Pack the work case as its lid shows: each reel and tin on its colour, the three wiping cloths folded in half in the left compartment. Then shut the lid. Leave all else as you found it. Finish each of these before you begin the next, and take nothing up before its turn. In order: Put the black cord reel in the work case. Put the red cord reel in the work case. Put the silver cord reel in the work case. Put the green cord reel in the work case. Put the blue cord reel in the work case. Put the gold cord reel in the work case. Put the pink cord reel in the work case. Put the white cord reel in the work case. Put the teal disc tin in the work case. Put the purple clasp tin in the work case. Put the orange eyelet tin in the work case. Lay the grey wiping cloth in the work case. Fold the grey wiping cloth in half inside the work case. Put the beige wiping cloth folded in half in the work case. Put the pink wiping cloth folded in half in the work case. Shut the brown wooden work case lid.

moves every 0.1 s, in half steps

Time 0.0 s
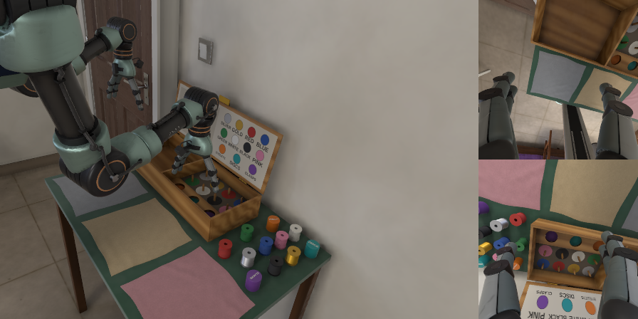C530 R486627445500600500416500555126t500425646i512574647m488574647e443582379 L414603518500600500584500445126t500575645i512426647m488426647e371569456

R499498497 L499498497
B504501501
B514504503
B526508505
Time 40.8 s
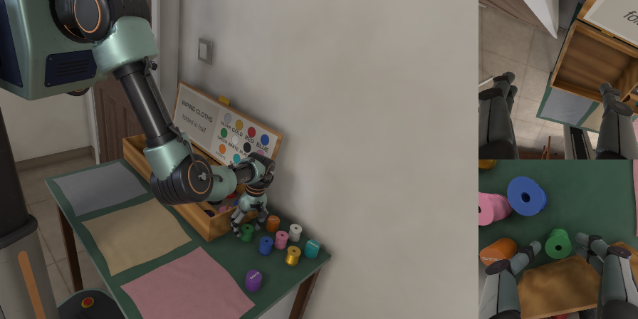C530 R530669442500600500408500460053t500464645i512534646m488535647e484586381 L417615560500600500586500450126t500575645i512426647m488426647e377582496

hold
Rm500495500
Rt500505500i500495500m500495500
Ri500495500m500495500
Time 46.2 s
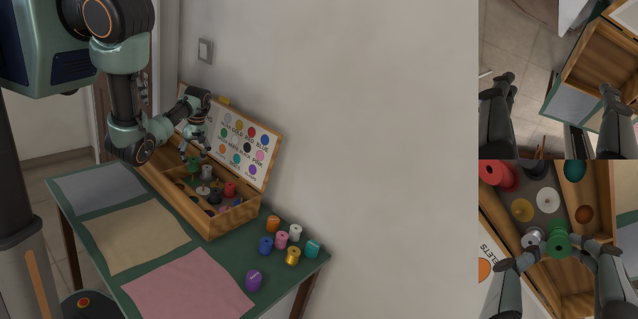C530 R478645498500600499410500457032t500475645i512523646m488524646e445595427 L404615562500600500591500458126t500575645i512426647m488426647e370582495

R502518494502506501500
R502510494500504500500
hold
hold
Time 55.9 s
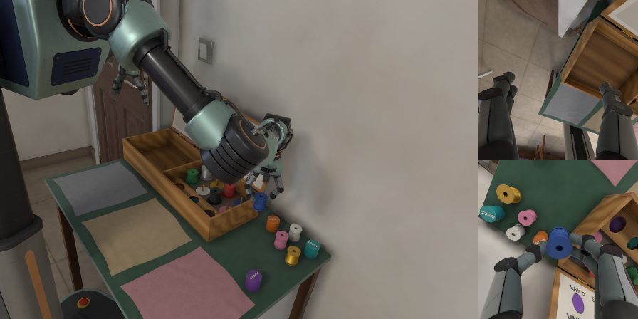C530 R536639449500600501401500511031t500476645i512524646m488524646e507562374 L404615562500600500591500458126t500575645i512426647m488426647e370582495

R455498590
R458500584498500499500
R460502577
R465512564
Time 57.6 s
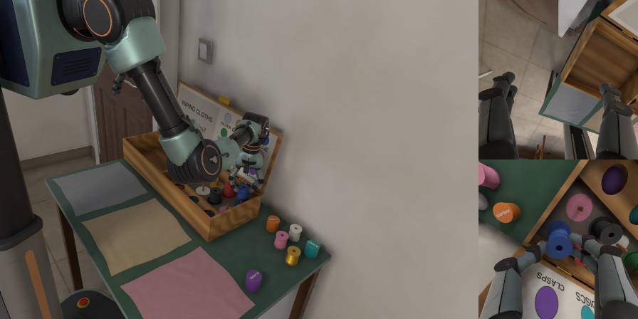C530 R525650471500600500401500511031t500476645i512524646m488524646e488587401 L404615562500600500591500458126t500575645i512426647m488426647e370582495

R498510499
R498510499
R496512499
R496516499
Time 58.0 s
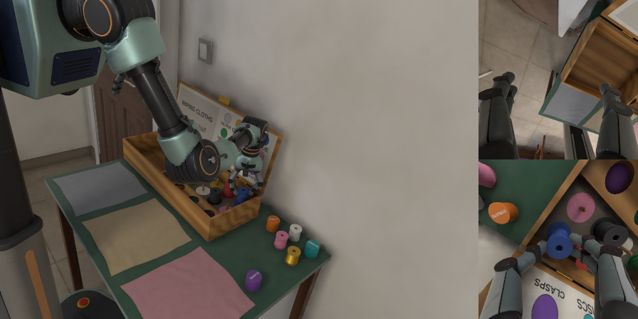C530 R525654471500600500401500511031t500476645i512524646m488524646e487588402 L404615562500600500591500458126t500575645i512426647m488426647e370582495

R498518499
R498516499
R499514497
hold
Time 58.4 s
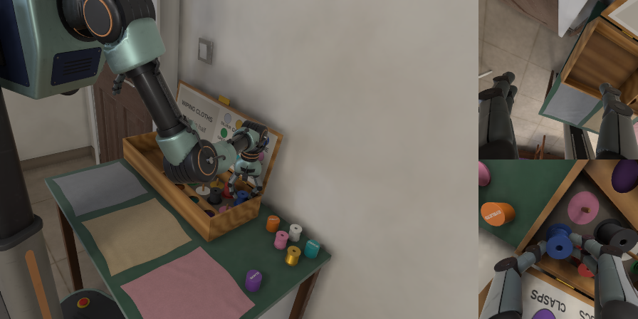C530 R525658471500600500401500511031t500476645i512524646m488524646e485589403 L404615562500600500591500458126t500575645i512426647m488426647e370582495

hold
hold
Rt500505499i500496499m500495499
Rt500501500i500499500m500499500
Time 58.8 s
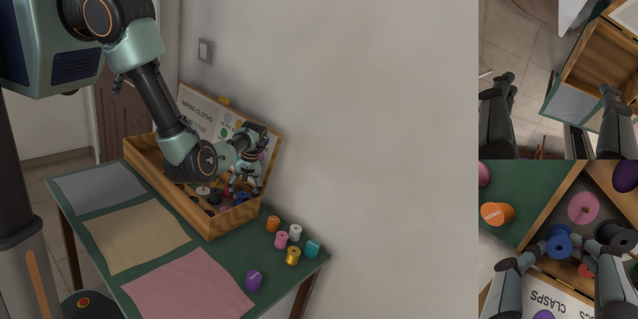C530 R525657471500600500401500511032t500475646i512524646m488524647e485589403 L404615562500600500591500458126t500575645i512426647m488426647e370582495

R498498499t500499500i500502500m500502500
Rt500498500i500503500m500503500
Rt500496500i500504500m500504500
Rt500495500i500505500m500504500
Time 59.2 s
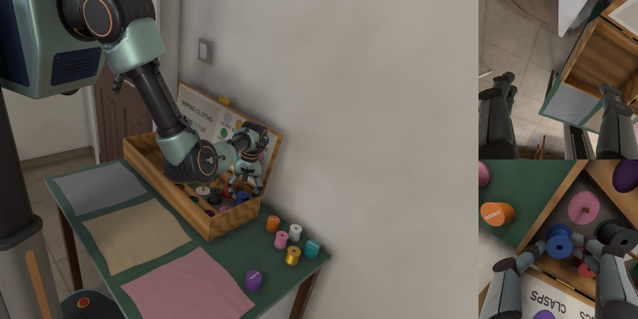C530 R525658471500600500401500511039t500472646i512527646m488528647e485589403 L404615562500600500591500458126t500575645i512426647m488426647e370582495

Ri500503500
hold
hold
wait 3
R496486499
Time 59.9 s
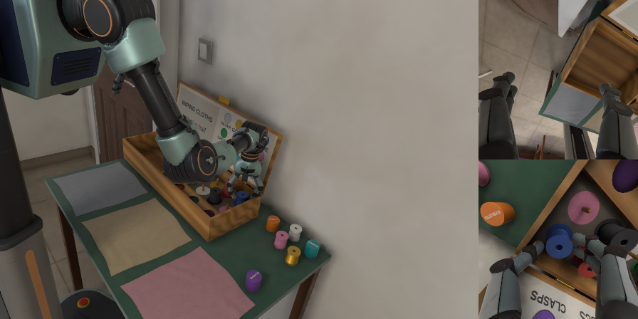C530 R525657471500600500401500511044t500469646i512530647m488530647e485589403 L404615562500600500591500458126t500575645i512426647m488426647e370582495

R497474497
R502460494
R507450488
R523456468
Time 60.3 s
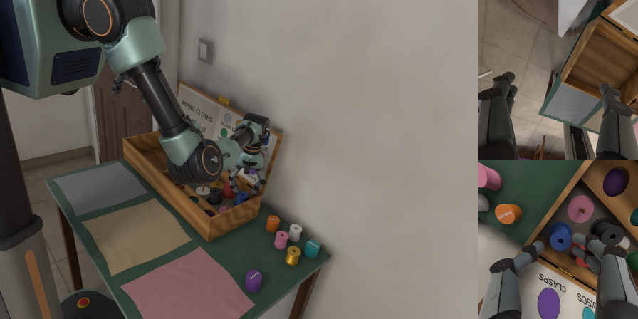C530 R527649469500600500401500511044t500469646i512530647m488530647e488587400 L404615562500600500591500458126t500575645i512426647m488426647e370582495

R542466445500502500500
R554478430
R559486424500502500500
R557492423500504500500
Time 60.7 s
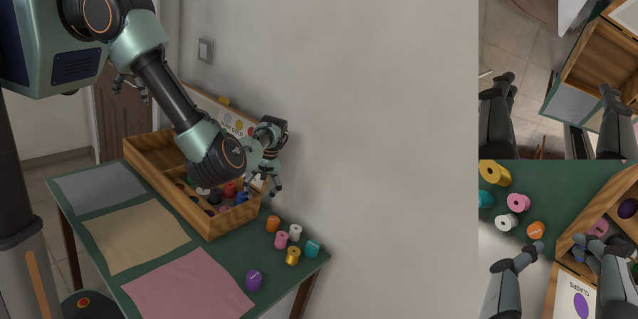C530 R539645454500600500401500512044t500469646i512530647m488530647e499577387 L404615562500600500591500458126t500575645i512426647m488426647e370582495

R557496421500504500500
R559498424500504500500
R559500424
R559500424500504500500
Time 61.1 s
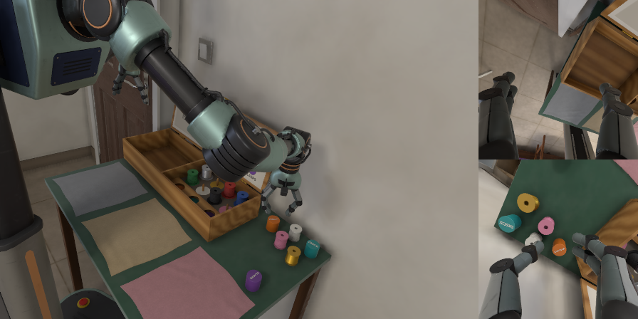C530 R552645438500600499401500515044t500469646i512530647m488530647e508563377 L404615562500600500591500458126t500575645i512426647m488426647e370582495

R557502423
R553506428500504500500
R548512435
R531524456
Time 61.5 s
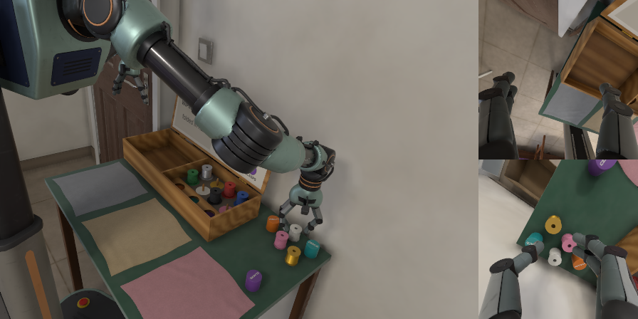C530 R564648424500600499402500518044t500469646i512530647m488530647e512555374 L404615562500600500591500458126t500575645i512426647m488426647e370582495

R515536476501500498500
R504534491
R500524496
R496510499
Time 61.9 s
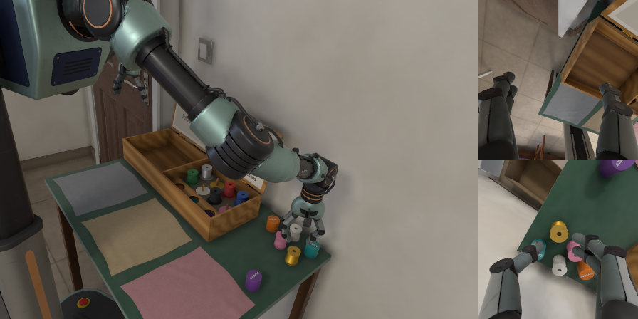C530 R566655422500600500402500518044t500469646i512530647m488530647e509561377 L404615562500600500591500458126t500575645i512426647m488426647e370582495

hold
hold
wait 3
R497496501
hold
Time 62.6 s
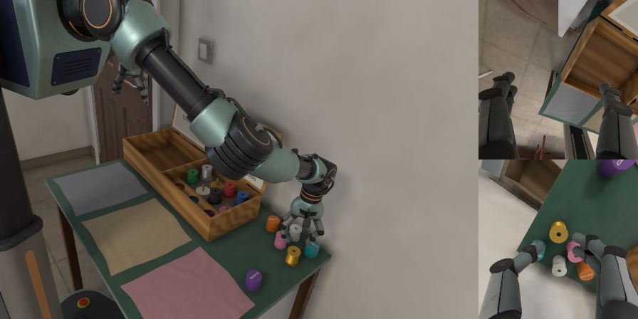C530 R565655422500600500402500518044t500469646i512530647m488530647e509562377 L404615562500600500591500458126t500575645i512426647m488426647e370582495

hold
R496496499
hold
R496498499t500497500i500504500m500504500
R498508499t500495500i500505500m500505500
R498518499
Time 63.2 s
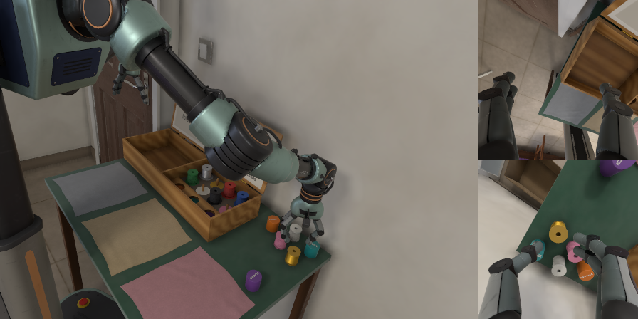C530 R565656422500600500402500518049t500467646i512532646m488532647e509562377 L404615562500600500591500458126t500575645i512426647m488426647e370582495

R498528499i500503500
R496536499
R496538499
R496536499
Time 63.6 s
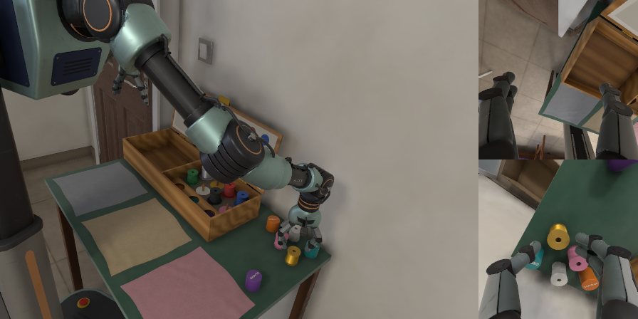C530 R565663422500600500402500518054t500464646i512535646m488535647e506568382 L404615562500600500591500458126t500575645i512426647m488426647e370582495

R498528499
R498520499
R496508499
hold
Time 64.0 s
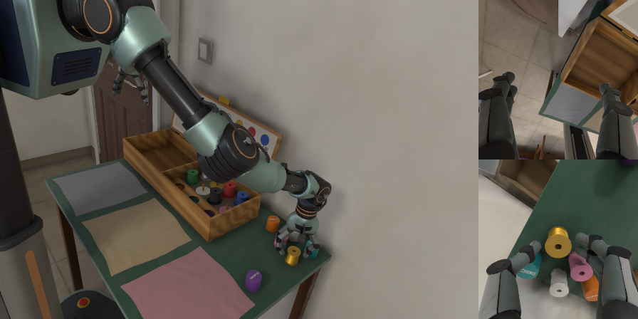C530 R565668422500600500402500518054t500464646i512535646m488535647e505571386 L404615562500600500591500458126t500575645i512426647m488426647e370582495

hold
hold
Rt500506500i500495500m500495500
R498498499
Rt500506500i500495500m500495500
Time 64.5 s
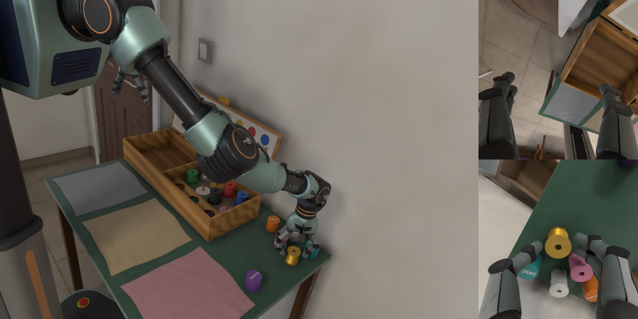C530 R565668422500600500402500517049t500466646i512533647m488533647e505571386 L404615562500600500591500458126t500575645i512426647m488426647e370582495

Rt500506500i500495500m500495500
Rt500506500i500495500m500495500
Rt500506500i500495500m500495500
Rt500506500i500495500m500495500
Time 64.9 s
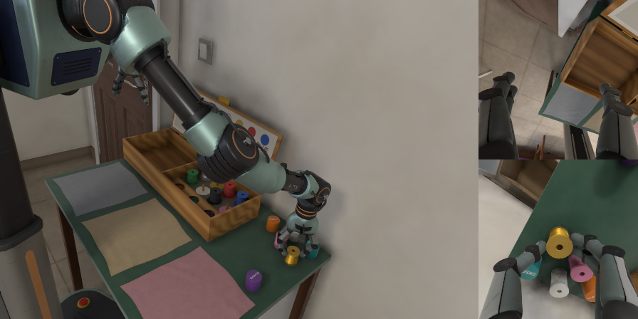C530 R565669422500600500402500518035t500474646i512527647m488526647e505571386 L404615562500600500591500458126t500575645i512426647m488426647e370582495

Rt500502499i500495500m500495500
Rt500504498i500498499m500498499
Rt500508497i500496498m500495498
Rt500513496i500493498m500493498
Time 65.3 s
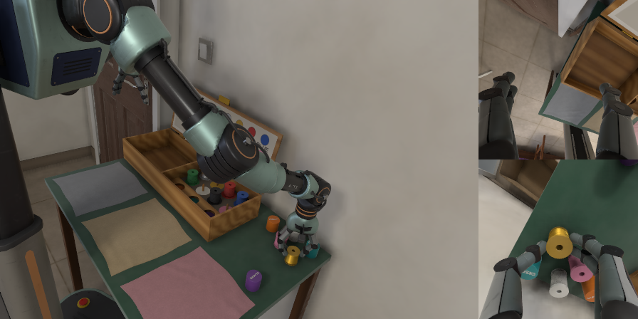C530 R565669422500600500402500518033t500475645i512525646m488525647e505571386 L404615562500600500591500458126t500575645i512426647m488426647e370582495

Ri500492498m500491498
hold
hold
R498484499
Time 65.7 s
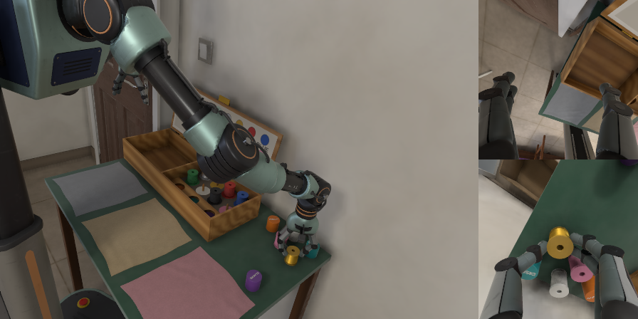C530 R565669422500600500402500518032t500477645i512525646m488525647e505571386 L404615562500600500591500458126t500575645i512426647m488426647e370582495

R498470499
R499452497
R497438497
R496422499
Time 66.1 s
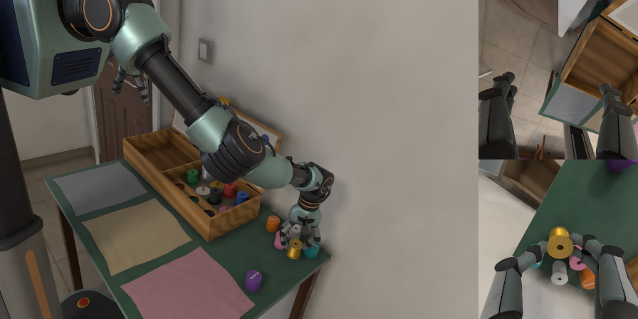C530 R566659422501600500402501517031t500477645i512525646m488525647e507565379 L404615562500600500591500458126t500575645i512426647m488426647e370582495

R495414502
R484414515
R470422534
R452448555
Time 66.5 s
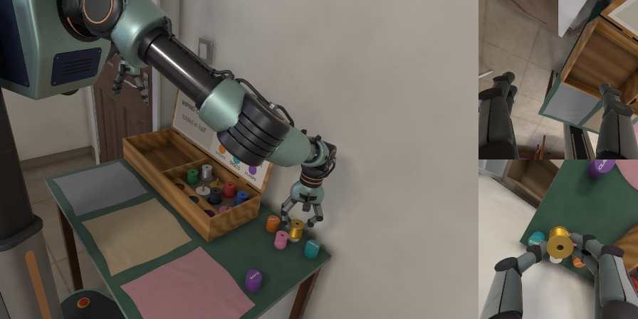C530 R562642426501600500402501517031t500477645i512525646m488525647e514549372 L404615562500600500591500458126t500575645i512426647m488426647e370582495

R438476569
R433490575501502503500
R432494579
R432498579
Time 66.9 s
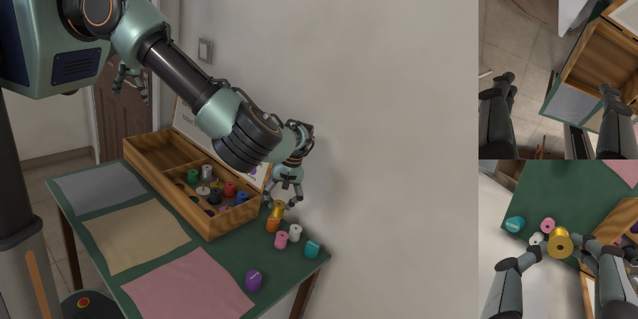C530 R549639441500600500402500518031t500477645i512525646m488525647e511558375 L404615562500600500591500458126t500575645i512426647m488426647e370582495

R432498579
R433496577
R432496579
R432498579
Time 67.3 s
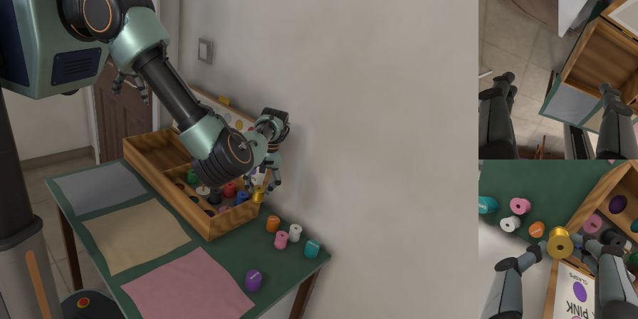C530 R535639458500600500402500518031t500477645i512525646m488525647e501575386 L404615562500600500591500458126t500575645i512426647m488426647e370582495

R431498581
R432498579501502498500
R432498579
R433498577
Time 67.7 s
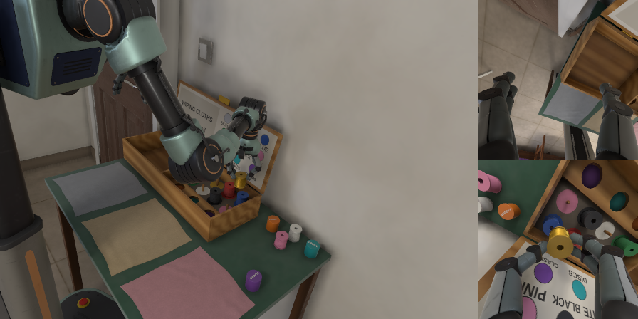C530 R520639476500600500402500519031t500477645i512525646m488525647e487588404 L404615562500600500591500458126t500575645i512426647m488426647e370582495

R433498577
R436498574
R440502569
R453518551
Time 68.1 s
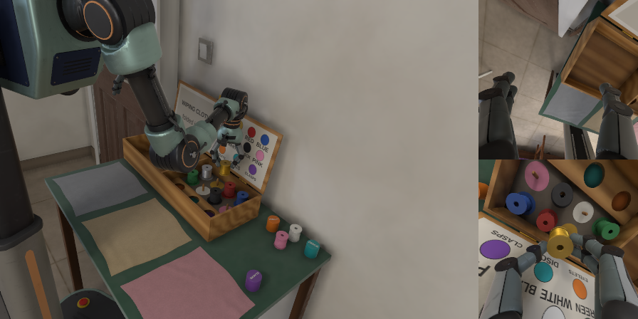C530 R506640492500600500402500519031t500477645i512525646m488525647e472593421 L404615562500600500591500458126t500575645i512426647m488426647e370582495

R469532531
R487532512
R497524501
R501512496
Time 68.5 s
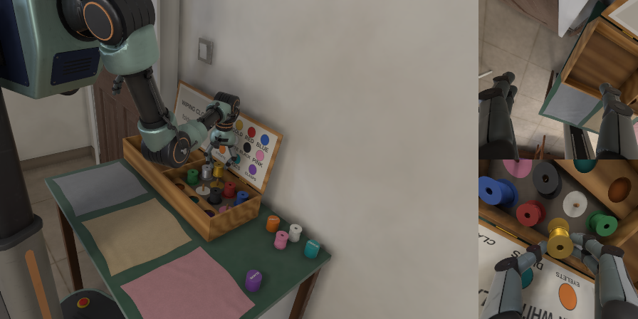C530 R502646497500600500402500519031t500477645i512525646m488525647e467593425 L404615562500600500591500458126t500575645i512426647m488426647e370582495

hold
R498498499
hold
R498498499
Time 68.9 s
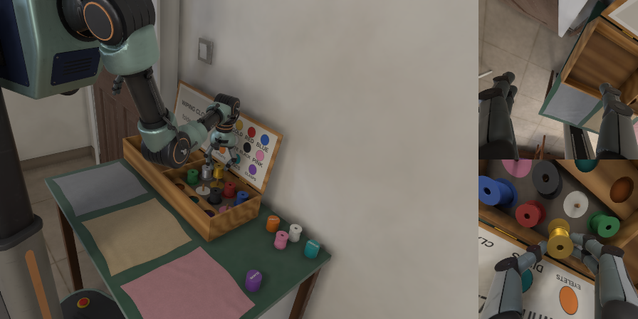C530 R503647497500600500402500519031t500477645i512525646m488525647e467593425 L404615562500600500591500458126t500575645i512426647m488426647e370582495

R501504498
R501510496
R500510496
R499510497
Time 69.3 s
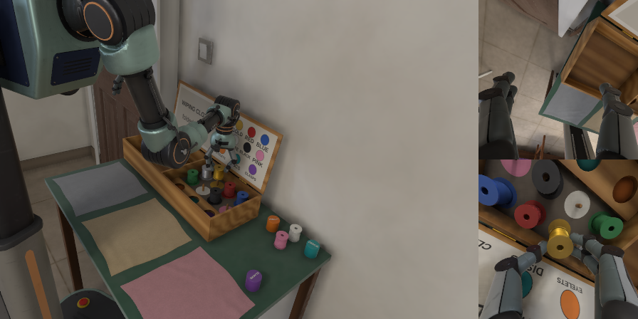C530 R503649497500600500402500519031t500477645i512525646m488525647e467593425 L404615562500600500591500458126t500575645i512426647m488426647e370582495

R499512497
R498510499
R499512497
R498514499
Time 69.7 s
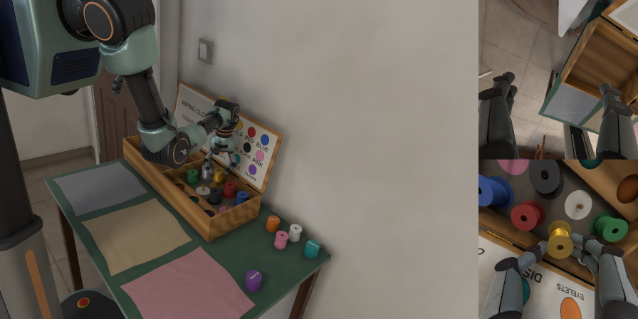C530 R503652497500600500402500519031t500477645i512525646m488525647e467593425 L404615562500600500591500458126t500575645i512426647m488426647e370582495

R499516497
R499518497
R499518497
R498514499
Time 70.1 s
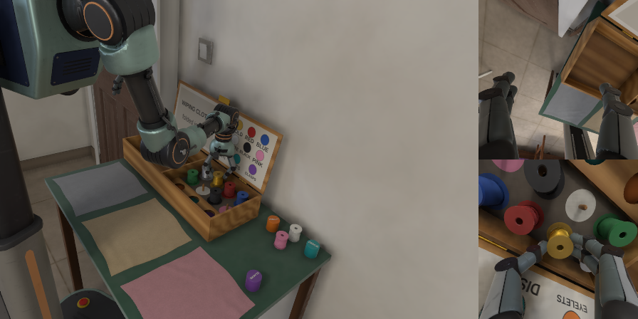C530 R503656496500600500402500519031t500477645i512525646m488525647e467593425 L404615562500600500591500458126t500575645i512426647m488426647e370582495

R498508499t500510497m500490497
hold
hold
hold
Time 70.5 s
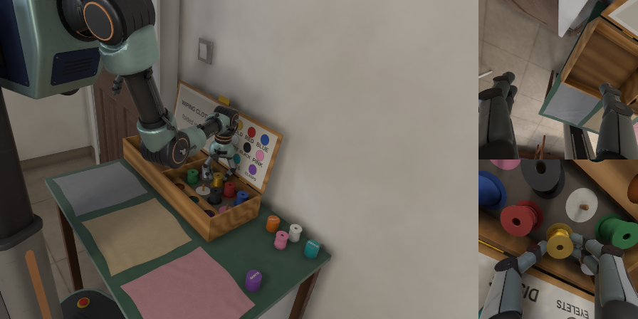C530 R503657497500600500402500519031t500477645i512525646m488525646e467593425 L404615562500600500591500458126t500575645i512426647m488426647e370582495

hold
hold
R499498497
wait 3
Rt500505499i500496499m500495499
Rt500499500i500499500m500499500
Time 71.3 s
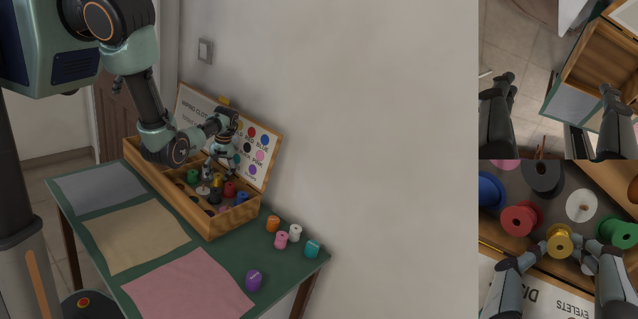C530 R503657496500600500402500519032t500476645i512525646m488525647e467593425 L404615562500600500591500458126t500575645i512426647m488426647e370582495

Rt500499500i500502500m500502500
Rt500498500i500503500m500503500
Rt500497500i500504500m500504500
Rt500496500i500504500m500504500
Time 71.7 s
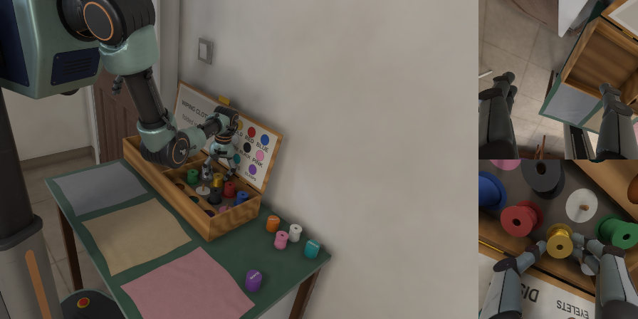C530 R503657496500600500402500519036t500474646i512527646m488527647e467593425 L404615562500600500591500458126t500575645i512426647m488426647e370582495

Rt500496500i500502500m500502500
hold
hold
Rt500499500
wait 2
R499486497t500496500i500504500m500504500
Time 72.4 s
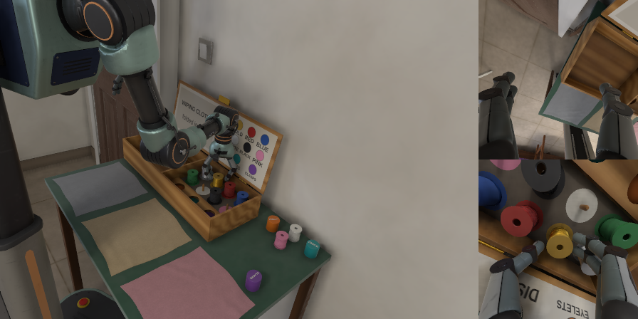C530 R503657496500600500402500519044t500469646i512530646m488530647e467593425 L404615562500600500591500458126t500575645i512426647m488426647e370582495

R499474497
R502458494i500503500
R509450486
R530458466
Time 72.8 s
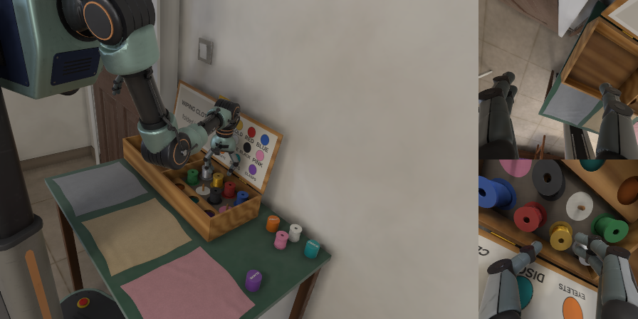C530 R504650495500600500402500519050t500466646i512533646m488533647e468593423 L404615562500600500591500458126t500575645i512426647m488426647e370582495

R548470445499498502500
R560480431499496502500
R566486427500496500500
R567492425500496500500
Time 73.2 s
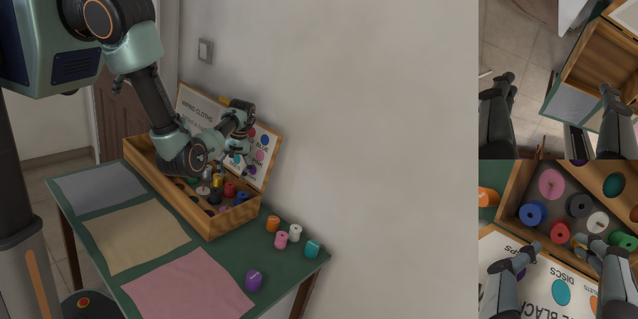C530 R517645482500600500401500517051t500466646i512533646m488533647e481591410 L404615562500600500591500458126t500575645i512426647m488426647e370582495

R564496426500494500500
R566498427500494500500
R567500425500494500500
R564500426500494500500
